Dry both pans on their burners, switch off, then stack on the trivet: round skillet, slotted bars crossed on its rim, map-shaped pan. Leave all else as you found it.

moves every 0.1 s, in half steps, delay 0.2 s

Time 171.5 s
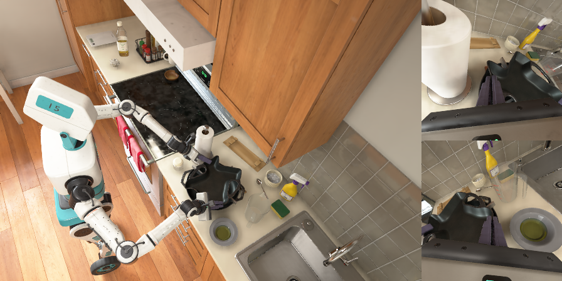C551 R555842416564564542514544411005e453806341 L540842482575566507544458421005e426782515

hold
hold
L496494500
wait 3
R498498500500500500527 L500498500500500500527
hold
hold
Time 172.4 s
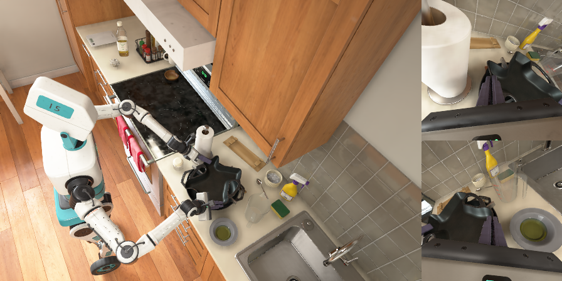C551 R555842416564564542514543411005e453806341 L539842482575566507545458421005e426782515

hold
hold
hold
R498502498 L498502500
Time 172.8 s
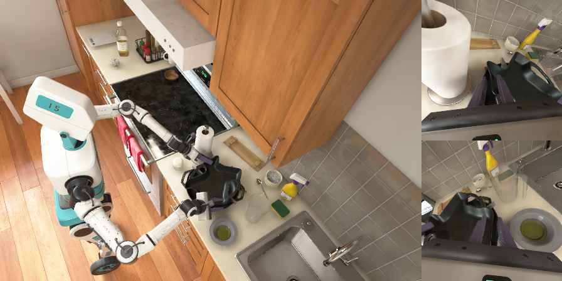C551 R554841417564564542514544411032e453806341 L540842482575566507545458421032e426782515

R494502495 L492502499500502498500
R487496493 L484496499
R477478486 L474476498
R468458481 L464456497
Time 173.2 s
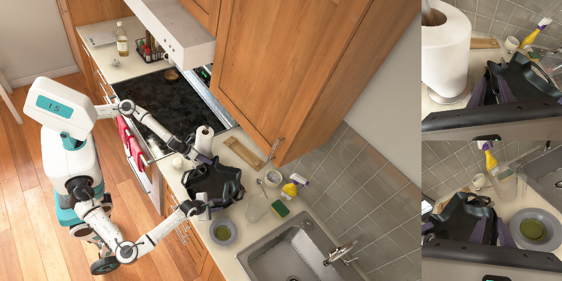C551 R554842416564564542514544411032e453806340 L539842482575566507544458421032e426782516

R462442476 L454442496
R460432476500500502538 L448436495500502500538
R464428479 L446432495
R467424485 L448434497500500502500
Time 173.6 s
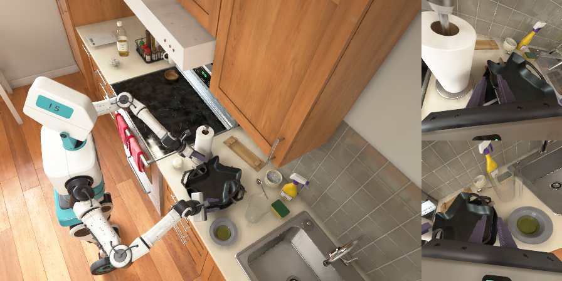C551 R547834412565564542514544411032e448803335 L531834481576565507543458421032e423773522

R473428489 L454438496
R481440490 L462448496e475458510
R488458495 L474464498
R492474497 L484480501
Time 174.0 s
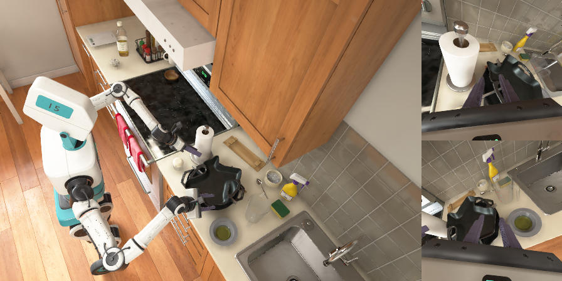C551 R540818408564564541514543411055e445799332 L520820480576565506543457420053e417762528

L492492499
R500498500
R500500500500502500500
hold
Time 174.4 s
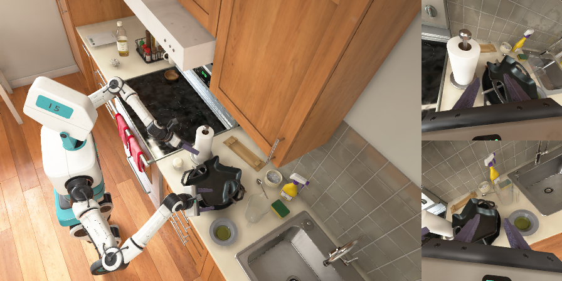C551 R538811407564565542514543411070e445797332 L516814480576565506543458420070e414758529

hold
hold
hold
hold
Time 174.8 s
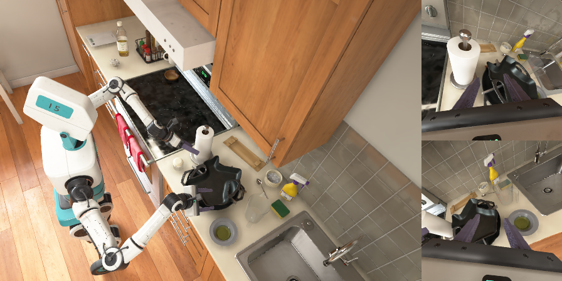C551 R538811407564565541513543411070e445797332 L516814480575565506543458420070e414758529

hold
hold
hold
hold
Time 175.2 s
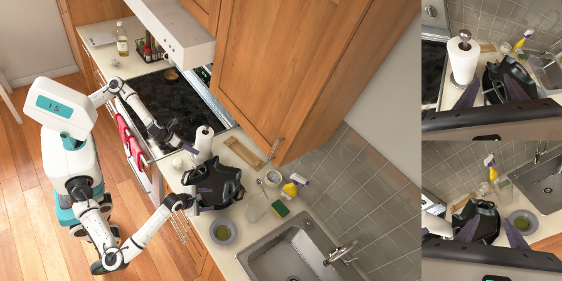C551 R538811407564565541513543411070e445797332 L516814480575565506543458420070e414758529

hold
hold
hold
hold
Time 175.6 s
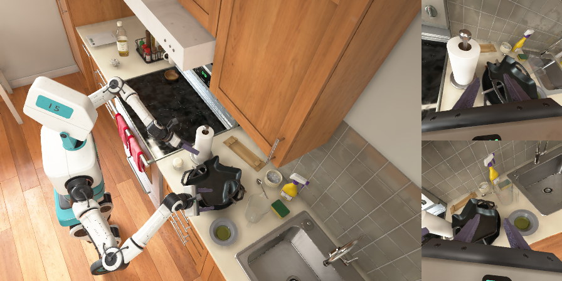C551 R538811407564565541513543411070e445797332 L516814480575565506543458420070e414758529

done
